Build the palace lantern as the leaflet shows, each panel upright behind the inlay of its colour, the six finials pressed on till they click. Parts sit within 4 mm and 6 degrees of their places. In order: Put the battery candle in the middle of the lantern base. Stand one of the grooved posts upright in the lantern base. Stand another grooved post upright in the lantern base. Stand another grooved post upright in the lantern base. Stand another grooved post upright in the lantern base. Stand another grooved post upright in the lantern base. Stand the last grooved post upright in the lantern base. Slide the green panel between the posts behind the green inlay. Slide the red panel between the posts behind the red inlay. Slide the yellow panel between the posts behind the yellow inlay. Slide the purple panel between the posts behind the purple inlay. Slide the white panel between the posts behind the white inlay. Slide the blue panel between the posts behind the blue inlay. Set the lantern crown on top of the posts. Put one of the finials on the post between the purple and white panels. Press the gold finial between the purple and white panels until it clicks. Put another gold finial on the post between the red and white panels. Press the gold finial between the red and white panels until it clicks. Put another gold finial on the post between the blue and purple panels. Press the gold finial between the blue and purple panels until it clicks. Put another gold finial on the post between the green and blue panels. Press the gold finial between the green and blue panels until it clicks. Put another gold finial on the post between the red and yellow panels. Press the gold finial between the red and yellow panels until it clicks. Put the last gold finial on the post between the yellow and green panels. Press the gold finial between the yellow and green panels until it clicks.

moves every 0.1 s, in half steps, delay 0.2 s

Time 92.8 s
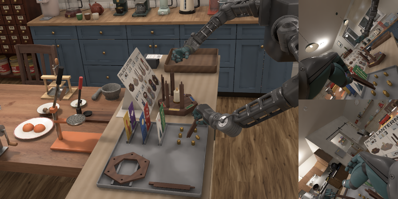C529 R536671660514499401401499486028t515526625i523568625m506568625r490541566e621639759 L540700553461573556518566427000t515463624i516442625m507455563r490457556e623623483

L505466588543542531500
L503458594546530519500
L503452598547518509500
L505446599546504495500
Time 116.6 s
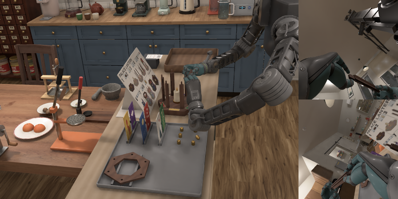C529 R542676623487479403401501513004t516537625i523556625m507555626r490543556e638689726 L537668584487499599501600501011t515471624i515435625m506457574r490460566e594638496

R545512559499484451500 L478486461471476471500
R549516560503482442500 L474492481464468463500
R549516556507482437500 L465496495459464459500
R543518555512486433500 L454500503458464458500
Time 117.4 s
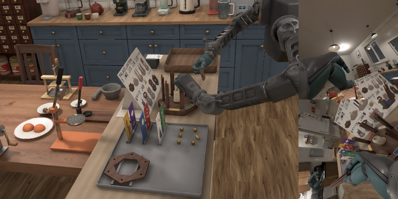C529 R558683644494493400426568500004t516537625i524556625m507555627r490543556e639655758 L523668573466551579548582468015t515474624i515432625m506457574r490460566e616624484

R519512525521506450500 L458516514469474472500
R513512519518508457500 L465516513474478475500
R513510519518512456500 L460520515472476474500
R516512523525520446500 L450530518464470468500
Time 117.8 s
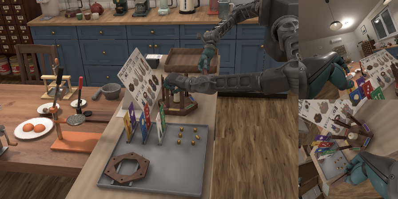C529 R564687652492512401465592514004t516537625i524556625m507555627r490543556e639646762 L512673575468578553575555463015t515474624i515432625m506457574r490460566e612623486

R519514526529526438500 L446540521459466461500
R517516525529532438500 L450550521458464458500
R518516522527538442500 L460548519460468462500
R519514520527544446500 L474538514469476472500
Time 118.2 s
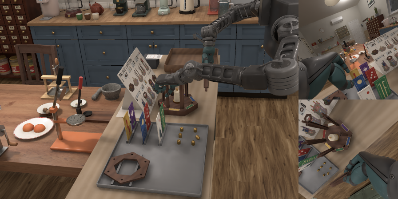C529 R567690657488530405499595530004t516537625i524556625m507555627r490543556e633645761 L504679578478593530590531468015t515474624i515432625m506457574r490460566e596626492

R520514518527550451500 L485524508481484484500
R519516516526554453500 L495514502491492491500
R519516516523558456500e476502489
R518514517522562462500
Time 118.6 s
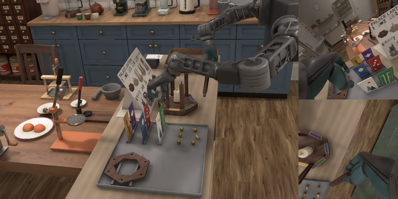C529 R572694663477558422554574540004t516537625i524556625m507555627r490543556e626647758 L497689580500600502599501485015t515474624i515432625m506457574r490460566e580629505

R521514516521564468500
R522514515520566472500
R522514515519568478500
R521516516519568482500
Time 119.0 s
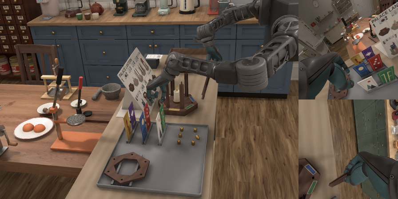C529 R576698668467578447586548518004t516537625i524556625m507555627r490543556e623648757 L497689580501600501599499486015t515474624i515432625m506457574r490460566e579629506

R518514513515560487500
R514508509511544492500
R508504506506526496500
R503502504503512499500
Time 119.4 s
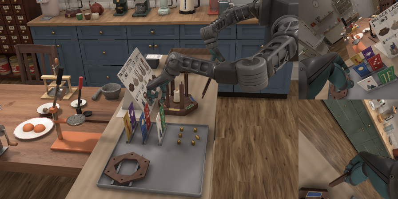C529 R579702672460588474592537483004t516537625i524556625m507555627r490543556e626648758 L497689580501600501599499486015t515474624i515432625m506457574r490460566e579629506

R500500500501504498500
hold
R500500500
hold
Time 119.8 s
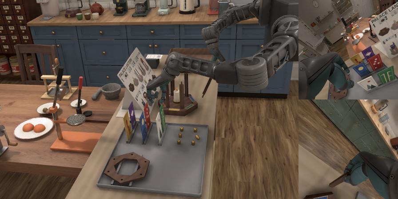C529 R581703673459590485588535468004t516537625i524556625m507555627r490543556e627648758 L497689580501600501599499486015t515474624i515432625m506457574r490460566e579629506

hold
hold
R457502484493498506500
R419506471488496507500
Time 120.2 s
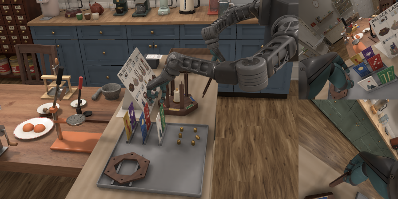C529 R581703673459590485588535469004t516537625i524556625m507555627r490543556e627648758 L497689580501600501599499486015t515474624i515432625m506457574r490460566e579629506

R430510474491496505500
R468516487
R492518498
R497514501
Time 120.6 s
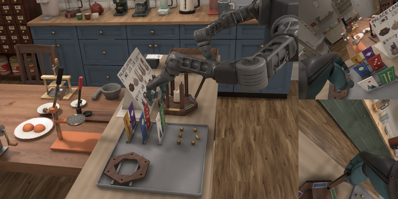C529 R569704668457588479588536469004t516537625i524556625m507555627r490543556e620652754 L497689580501600500599499486015t515474624i515432625m506457574r490460566e579629506

R498510499
R498510499
R498508499
R495506497
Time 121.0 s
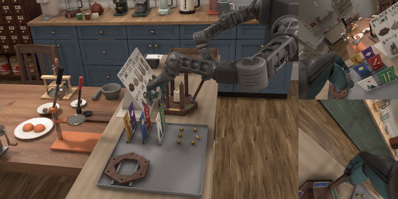C529 R567707668457588479588536469004t516537625i524556625m507555627r490543556e620653753 L497689580501600501599499486015t515474624i515432625m506457574r490460566e579629506

R483496494505500489500
R467488491508500477500
R446484484511500467500
R437484479514502460500
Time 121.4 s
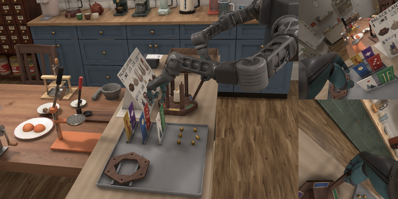C529 R565707668462590481590532470003t515537625i524556625m507555627r490543556e617654751 L498689580501600501599499486015t515474624i515432625m506457574r490460566e579629506

R433490478515502458500
R436496477514500460500
R451502482509500471500e435488430
R468506487505500485500e461484460
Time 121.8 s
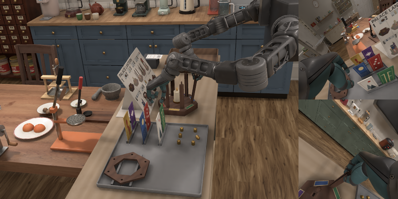C529 R555704664485598488595511471003t515537625i524556625m507555627r490543556e599655736 L497689580501600500599499486015t515474624i515432625m506457574r490460566e579629506

R486504498m499489494
R496500500
hold
hold
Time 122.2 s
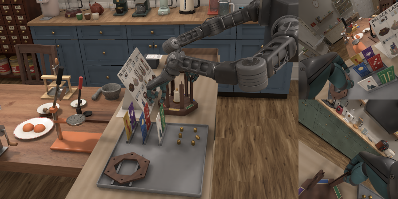C529 R548705662500600493596498471004t515537625i524556625m507554627r490543556e590653726 L497689580501600500599499486015t515474624i515432625m506457574r490460566e579629506

R500508500
R500518500
R500518500
R498512499t500513496i499495498m499492496
Rt500504499i500498500m499497499
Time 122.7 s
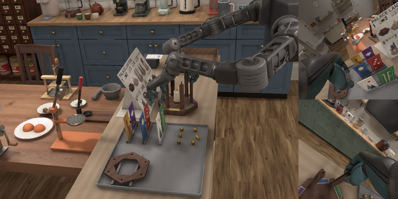C529 R548707662499600493596499471004t516537625i524555625m507554626r490543556e590654726 L497689580501600501599499486015t515474624i515432625m506457574r490460566e579629506

Rt500499500i500501500m500501500
Rt500497500i500503500m500503500
Rt500495500i500505500m501505500
Rt500489499i500513500m500515499r500498504
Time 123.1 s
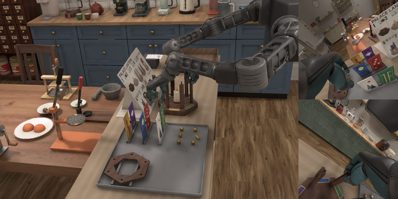C529 R548708662499600493596499471005t516535625i524556626m507555627r490543556e590654726 L497689580501600501599499486015t515474624i515432625m506457574r490460566e579629506

Rt500492499i500509500m499512499r500497506
Rt500496499m499507499r500497507
Rm499500500r500499506
hold
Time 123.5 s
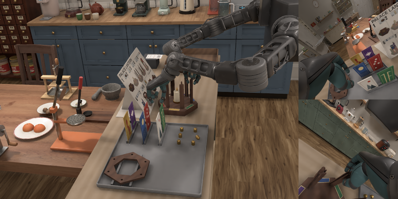C529 R548708662499600493596499471023t515528625i524565625m507565626r490541558e590654726 L497689580501600501599499486015t515474624i515432625m506457574r490460566e579629506

R500496500i500501500m500500499
R500472500m500500499r500501501e491474509
R500450500m500501500e487458514
R499444502
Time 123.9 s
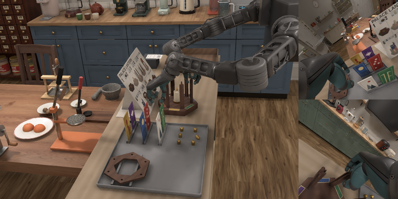C529 R548708662499600493596499471027t515526624i524568625m506568625r490540565e590654726 L497689580501600501599499486015t515474624i515432625m506457574r490460566e579629506

R502452501501500498500e492470507
R503466499e491472505
R499480502e492478503
R499490502
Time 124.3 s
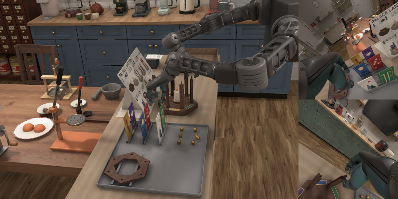C529 R548697662499600493596499471028t515526624i524568625m506569625r490541566e588646728 L497689580501600501599499486015t515474624i515432625m506457574r490460566e579629506

R500496500
hold
hold
hold
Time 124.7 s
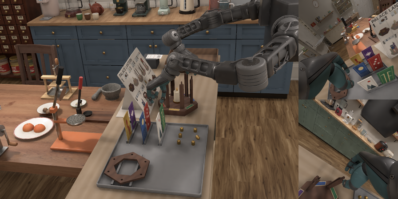C529 R548694662500600493596498471028t515526624i524568625m506569625r490541566e587643729 L497689580501600501599499486015t515474624i515432625m506457574r490460566e579629506

Lt500501500i500498501m500500501
Lt500509501i500489502m499499511r500501505
Lt500522502i500476502m498490532r499500524
Lt500531499i502473499m498462546r498473550
Lt500528497i504477497m498441537r497445549
Li505485497m500449517r498437527
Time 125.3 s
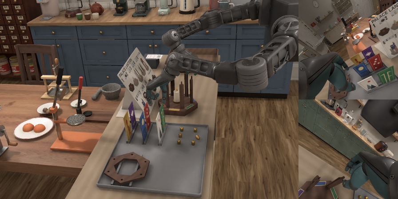C529 R548694662500600493596498471028t515526624i524568625m506569625r490541566e587643729 L497689580501600501599499486031t515484626i515419628m506456589r490462575e579629506

Lt500508498i504492498m500476501r500465507
Lm500491499r500484498
Lr500493498
hold
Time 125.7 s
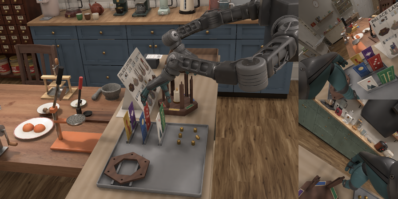C529 R548694662500600493596498471028t515526624i524568625m506569625r490541566e587643729 L497689580501600501599499486096t515511623i521396625m504397625r488400623e579629506

hold
Lr500499500
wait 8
R495486544498528495500 L504524544500502500500t500482502i500512501m500512500r500512500
R492472589496556489500 L509546586499504497500
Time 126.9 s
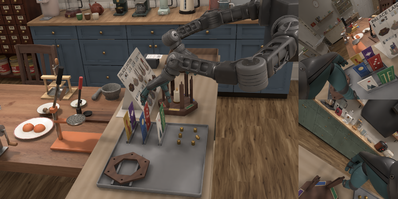C529 R548694662500600493596498471028t515526624i524568625m506569625r490541566e587643729 L497689580501600501599499486096t515512623i521396625m504394625r487393621e579629506

R488466616497568488500 L511552604500506496500t500485501i500512500m500512500r500512500
R486468610499570488500 L512544594498508495500t500489500i500509499m500512500r500512500
R484474605501572489500 L514542579498508495500t500488500i500510500m500512500r500512500
R481476608502572490500 L516540576500508496500t500487500i500512500m500512500r500512500
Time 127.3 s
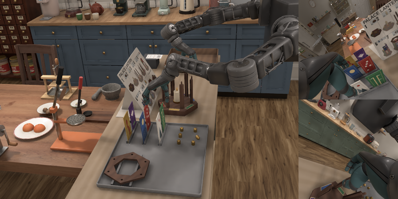C529 R547690674502600491585493447028t515526624i524568625m506569625r490541566e596642741 L499695592503600500599497484075t515497625i521407626m504405625r487404621e572633514

R478480609502570490500 L514534555500506496500t500490500i500512500m500512500r500512500
R476482608504570491500 L509524533499504497500t500491500i500512500m500512500r500512500
R473484606506572492500 L505512513t500491500i500512500m500512500r500512500
R468484606507570494500 L502506505t500500499i500501500m500501500r500506500
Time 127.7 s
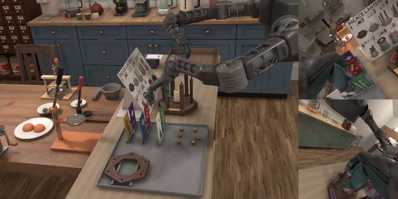C529 R543685698505599490545489411028t515526624i524568625m506569625r490541566e610638754 L502704609507600499597493478048t515483625i521420626m504419625r487419622e566639525

R463486604510570498500 Lt501495498i500503499m500502499r500506500
R460484600511570501500 Lt500499500i500502500m500501500
R461484594512566503500 L500500500t500495500i500506500m500504500
R461484583511560505500 Lt500497500i500504500
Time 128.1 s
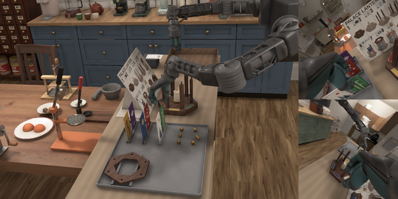C529 R535681724506600492485493401028t515526624i524568625m506569625r490541566e621633760 L503707612507600499597493477031t515475624i521430625m504429625r487432622e566640527

R468488560508546506500 Lt500498500m500504500
R479492535506528505500 Lt500498500i500502500m500501500
R489496515505514503500 Lt500500501i500500501m500502500
Lt500497500i500502500
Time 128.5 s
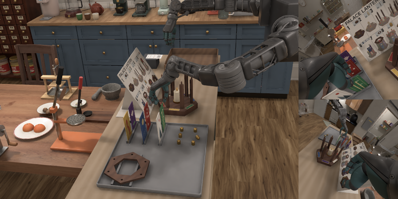C529 R527678742501600498445499417028t515526624i524568625m506569625r490541566e626630763 L503707612507600499597493477021t515471624i521436625m504434625r487435622e566640527

R500500500 Lt499500500i500499500
hold
Lt500501500i500499500
hold
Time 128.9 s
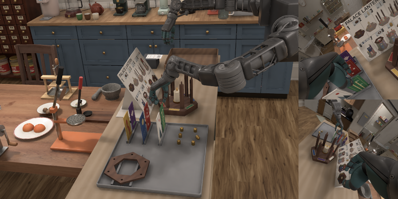C529 R526677744500600500439500421028t515526624i524568625m506569625r490541566e626630763 L503707612507600499597493477019t515470624i521436626m504435625r487435622e566640527

hold
L503516499500502500500e500500500
L504532497e501508503
L503540499e502514505
L503540499e502514505
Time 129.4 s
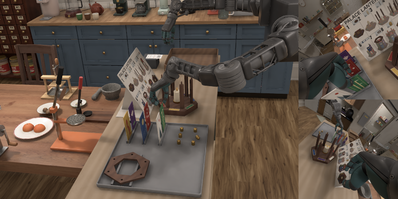C529 R526677744500600500439500420028t515526624i524568625m506569625r490541566e627630763 L503709612507600498597493476020t515470624i521436626m504435625r487435622e566640527

L501530498
L503520499t500496500i500506500m500505500r500505500
hold
L500502500t500496500i500506500m500505500r500505500
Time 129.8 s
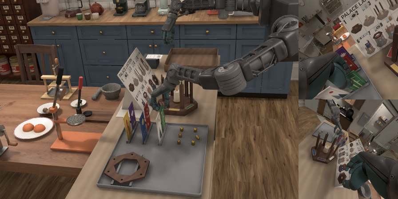C529 R526677744500600500440500420028t515526624i524568625m506569625r490541566e627630763 L504716612507600499597493476019t515470624i521436626m504436625r487435622e566642528

Lt500496500i500506500m500505500r500505500
Lt500496500i500506500m500505500r500505500
Lt500496500i500507500m500505500r500505500
Lt500496500m500505500r500505500
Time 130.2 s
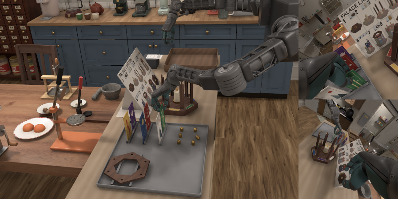C529 R526677744500600500440500420028t515526624i524568625m506569625r490541566e627630763 L504717612507600499597493476007t515465624i521444626m504443625r487442622e566643528

Li500502499m500505500r500505500
Lt500495498i500504498m500501499r500507500
Lt501489496i499507497m500501498
Lt502485494i499509497m501501498r501503499
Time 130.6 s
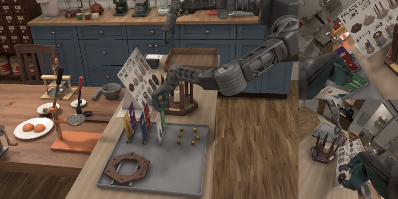C529 R526677744500600500440500420028t515526624i524568625m506569625r490541566e627630763 L504717612507600499597493476001t515463625i521448626m504447626r487447622e566643528

Li499508497r501504498
Lm500502499
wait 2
L501464503t501485495
L505426504500502500500
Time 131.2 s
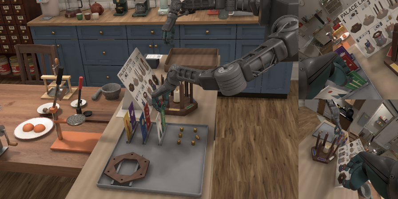C529 R526677744500600500440500420028t515526624i524568625m506569625r490541566e627630763 L504717612507600499597493476000t515463624i521449625m504448624r487449623e566643528

L514404509500510500500
L526402516500516500500e496454485
L539402529500522500500
L548402540500526500500
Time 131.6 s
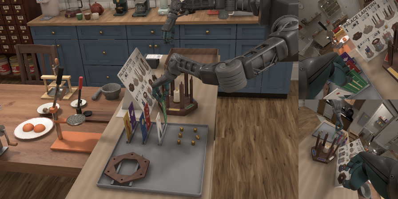C529 R526677744500600500440500420028t515526624i524568625m506569625r490541566e627630763 L506701613507600498595493471000t515462624i521448626m504448624r487451622e566638525

L557408549497526501500
L562416556497526501500
L567424564499528502500
L571434571499528502500e480468533
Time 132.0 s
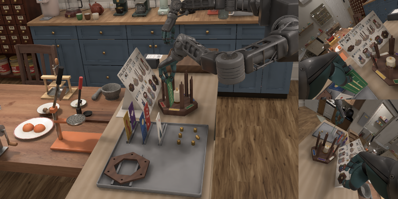C529 R526677744500600500440500420028t515526624i524568625m506569625r490541566e627630763 L517681622505600496589494454000t515462624i521448626m504448624r487451622e565630524

L573442576501528503500
L573452580501528503500
L569464585501528503500
R499500502 L561474588500528504500
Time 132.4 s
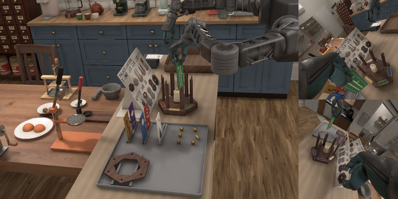C529 R526677744500600500440500420028t515526624i524568625m506569625r490541566e627630763 L532667637502600496577496436000t515462624i521448626m504448624r487451622e561623531

L542490579500526504500e482494562
L525504565502524505500e489496548
L510514540502516505500e494506526
L503516517501508503500e498508514
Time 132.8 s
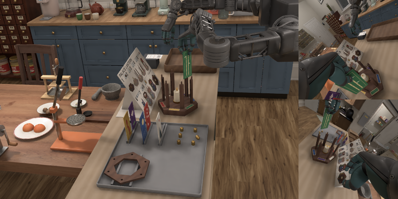C529 R525677744500600500440500420028t515526624i524568625m506569625r490541566e626630763 L543663653498600495564498423000t515462624i521448626m504448624r487451622e556621545

Re502500501 L500510504500504500500
L497502501
hold
L500502500
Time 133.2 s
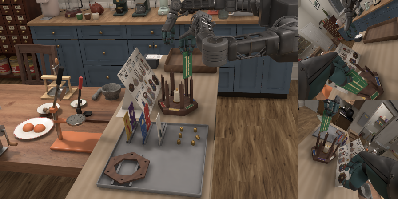C529 R526677744500600500440500420028t515526624i524568625m506569625r490541566e626630763 L544665659496600496557499418000t515462624i521448626m504448624r487451622e555622549

hold
hold
L500500500
hold
L500502500
